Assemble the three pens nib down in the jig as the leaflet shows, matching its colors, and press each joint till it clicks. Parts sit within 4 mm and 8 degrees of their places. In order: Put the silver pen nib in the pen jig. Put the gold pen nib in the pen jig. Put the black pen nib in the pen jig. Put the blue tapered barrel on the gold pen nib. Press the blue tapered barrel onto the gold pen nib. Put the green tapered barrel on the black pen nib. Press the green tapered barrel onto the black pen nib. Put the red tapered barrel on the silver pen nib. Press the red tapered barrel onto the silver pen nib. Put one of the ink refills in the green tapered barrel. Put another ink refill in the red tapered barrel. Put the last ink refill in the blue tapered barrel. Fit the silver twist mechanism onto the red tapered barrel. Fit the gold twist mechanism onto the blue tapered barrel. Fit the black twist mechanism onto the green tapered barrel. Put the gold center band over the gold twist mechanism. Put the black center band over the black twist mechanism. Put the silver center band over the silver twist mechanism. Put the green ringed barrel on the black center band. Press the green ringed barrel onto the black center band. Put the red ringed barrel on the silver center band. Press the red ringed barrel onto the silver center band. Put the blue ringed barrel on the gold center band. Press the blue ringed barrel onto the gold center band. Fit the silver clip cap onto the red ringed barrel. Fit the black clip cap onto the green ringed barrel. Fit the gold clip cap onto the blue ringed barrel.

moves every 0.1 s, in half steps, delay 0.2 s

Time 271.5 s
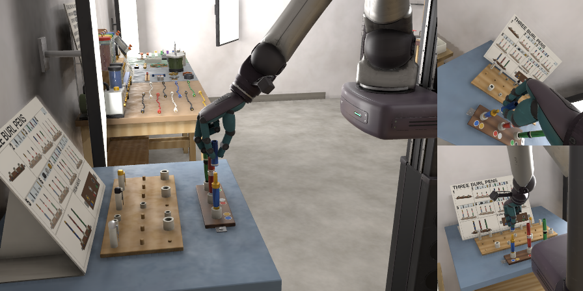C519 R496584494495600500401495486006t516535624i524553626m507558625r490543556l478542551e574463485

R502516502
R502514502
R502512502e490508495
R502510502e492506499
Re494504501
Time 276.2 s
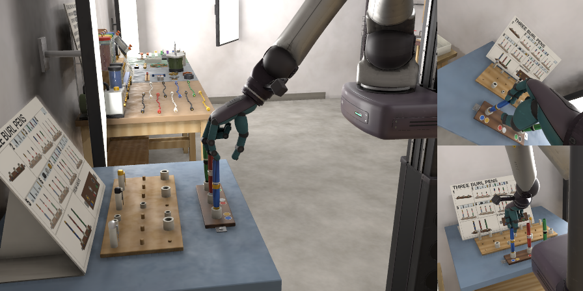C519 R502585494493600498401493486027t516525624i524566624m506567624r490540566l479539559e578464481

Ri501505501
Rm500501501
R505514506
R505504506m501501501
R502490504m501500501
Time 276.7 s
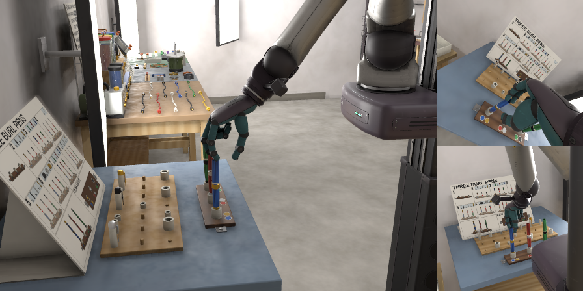C519 R502585494493600498401493486029t516525624i524568625m506569625r490540566l479539559e578464481

R498472500502498496500
R490458495500496498500i500503501
R466454483500488500500i499499500m500499500
R439464469500480500500i499497499
R409484452500468500500
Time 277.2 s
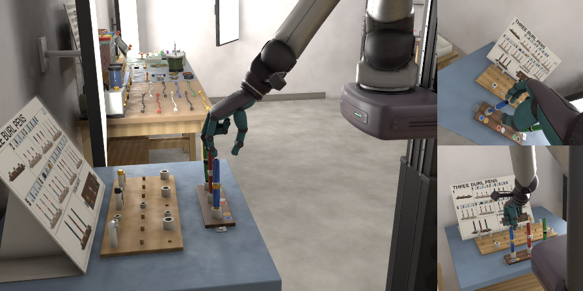C519 R501581494495600499401495485031t516525624i525572626m507569626r490540566l479539559e579460485

R388500440500460502500
R378514435500454502500e385532540
R378522433500450502500
R382528436500450502500m500500499
R384534436498448502500
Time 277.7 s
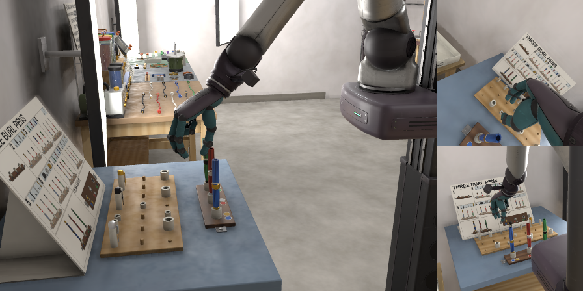C519 R483580483495600498408495462029t516525624i524568625m507569626r490540566l479539559e566460495

R386540436498448502500
R388548434498448502500e404606478
R390560435498450502500e404624476
R394574439500452502500
R413584451500460502500
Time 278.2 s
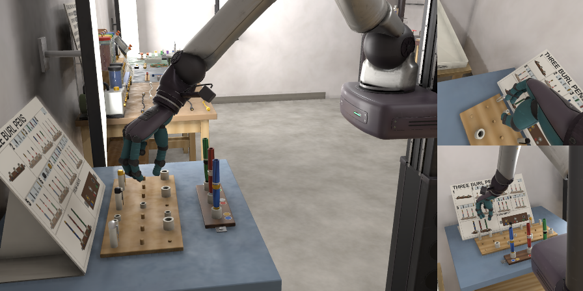C519 R459587470495600497426494433029t516525624i524568625m507569625r490540566l479539559e545474497

R437588463500468502500
R464580479498480502500
R485570489
R498554496
R502540500
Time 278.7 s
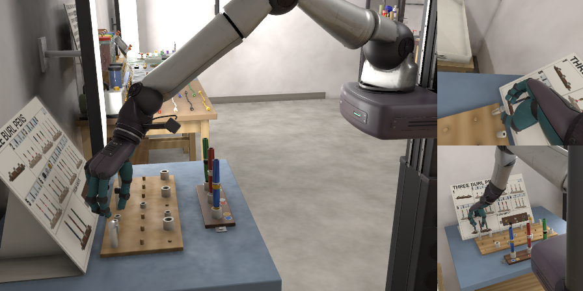C519 R444601462495600496443494418029t516525624i524568625m507569625r490540566l479539559e530498495

R502526502
hold
hold
R502500502
hold
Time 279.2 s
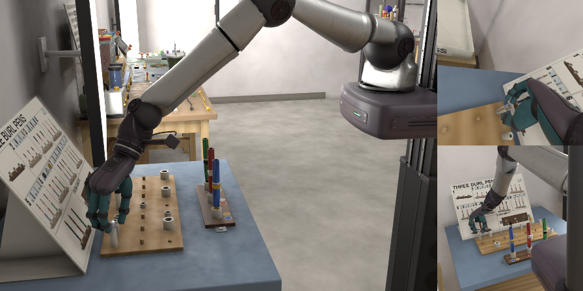C519 R444610462495600495444493417029t516525624i524568625m507569625r490540566l479539559e527504496

hold
R500500502t499504500i500496500m500496500
hold
R500498504t500504500i500496500m500496500
Rt500504500i500496500m500496500
Rt500504500i500496500m500496500
Ri500496500m500496500
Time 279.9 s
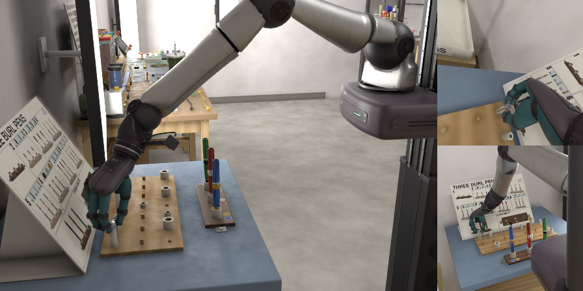C519 R444610462495600495444493417021t515529624i524564625m507565625r490540566l479539559e527504496

Rt500504500i500496500m500496500
Rt500504500i500496500m500496500
Rt500504500i500495500m500495500
Rt500499500i500495500m499500500
Rt500503499i499499499m499499499
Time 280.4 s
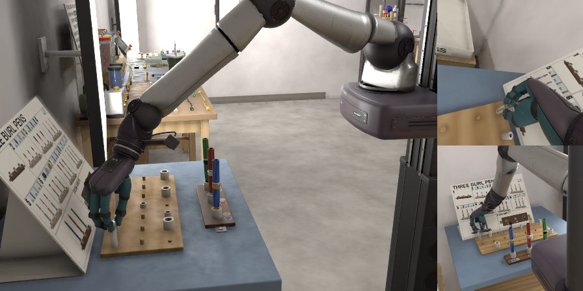C519 R444610462495600495444493417011t515534624i524559625m507559625r490540566l479539559e527504496

Rt501508497i499498498m499497498r500500497l500500498
Rt501507498i499500499m500497499
Ri500498500r500500497l501500497
R502496502t500504499r500500497l501501497
R502490502
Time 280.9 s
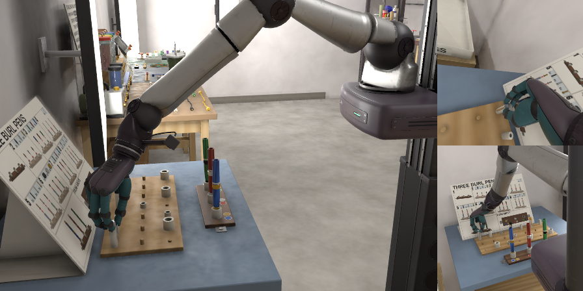C519 R444610462495600495444493417009t515535624i524558625m506559625r490540563l479539558e527504496

R500480502i499497499r500501498
R502460502l500501499e511482491
R502440502r500501499
R502422502l500501499
R506410503r499501499
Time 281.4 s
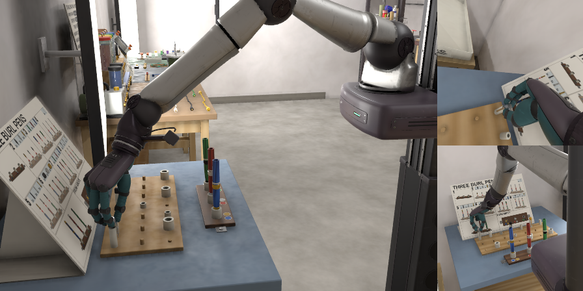C519 R443607462495600495444493417009t515535624i523558626m506558625r490541560l479540555e527503496

R518408517
R535410533
R557418557e544410520
R575424578e551404530
R588434591500498498500t499506499m500497499r500500499e554404537
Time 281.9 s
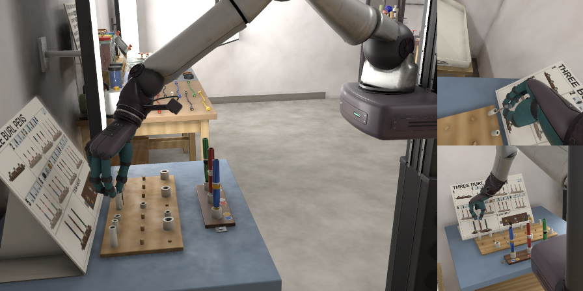C519 R446590464495600495444493417009t515535624i523558626m506558625r490541560l479541554e533491496

R597444598i500497499r500501499l500500499e556408545
R601452601r500501498e557414549
R604458603t500506498l500500499e557422551
R606464607500498500500i499497499m500496498e557428551
R608468607
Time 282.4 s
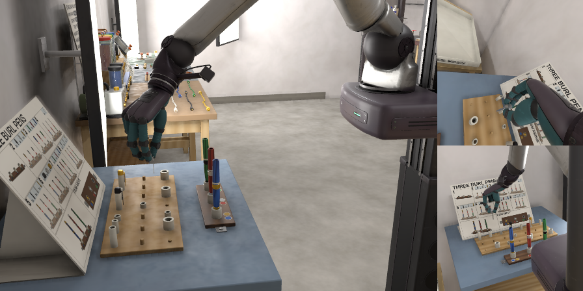C519 R463578482495600495445493417009t515535624i524557625m506559625r490542558l478541553e543472504

R608474607500496498500
R606480607
R599492602
R588504591
R568514566
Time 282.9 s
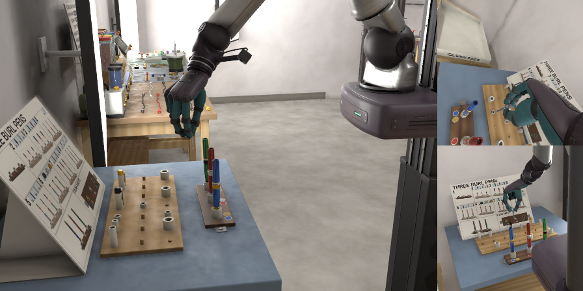C519 R482573500495600495446493416008t515535624i524557625m506558625r490542558l478541553e555459514

R544520544
R524518524
hold
hold
hold
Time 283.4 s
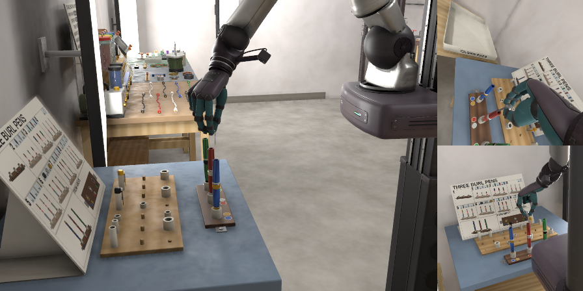C519 R494576512495600495446493416008t515535624i523557625m506558625r490542558l478541553e558456520

hold
hold
R504508504500498500500
R504518504
R502530504e475518492
R500534502
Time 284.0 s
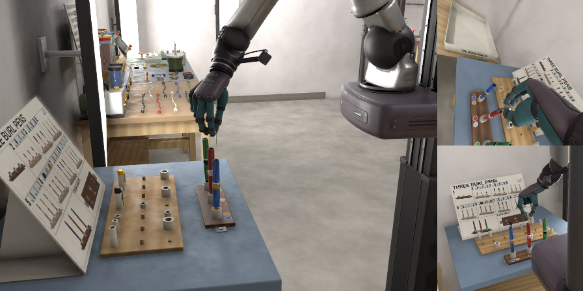C519 R495576513496600495446493416008t515535624i523557625m506558625r490542558l478541553e557456520

R498532500
R498526500
R500522502
R502518502
R502514502
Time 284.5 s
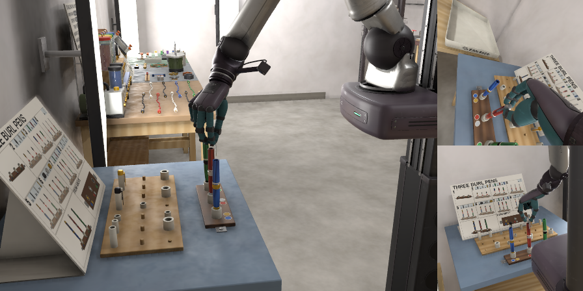C519 R495583513496600495447493415008t515535624i523557625m506558625r490542558l478541553e552460519

R502512500
R502508502
hold
hold
hold
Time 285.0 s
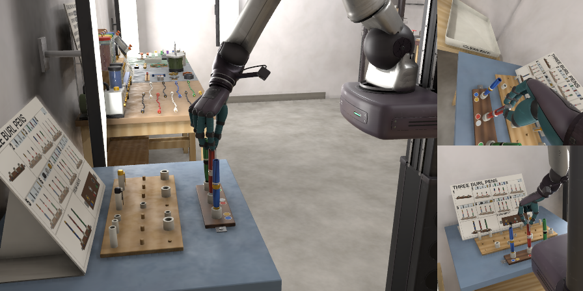C519 R494585513496600495447493415008t515535624i523557625m506558625r490542558l478541553e550462519

R502502500500492500500t501512496i499494498m500494498
R502504500500486500500t502520493i498491496m499491496
R502508500500486500500t502523491i498489496m499489495l500500499
R502512502r500501499
R502516502m500489495r500501498
R502518504500498500500i498490496m500488495l500501499
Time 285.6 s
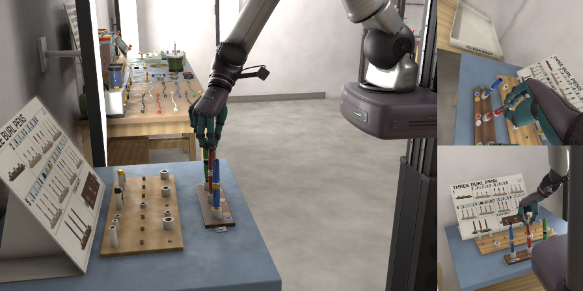C519 R494586513496600495451493413006t515536624i523556625m506558625r490542558l478541553e549462519

hold
R504514504
R504506502
R504500502
R504492500504500498500
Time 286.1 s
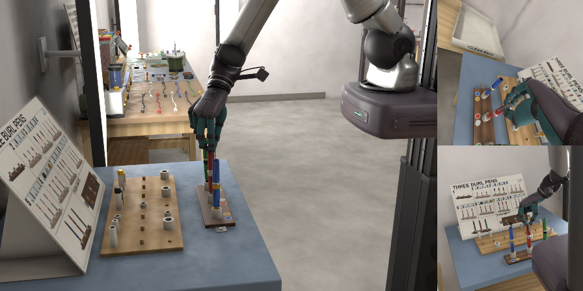C519 R494586513495600494453493412005t515537623i524556625m506558625r490543556l478542551e548463520

R502486500508500497500
R502484500510500495500
R502482500
hold
R502492502
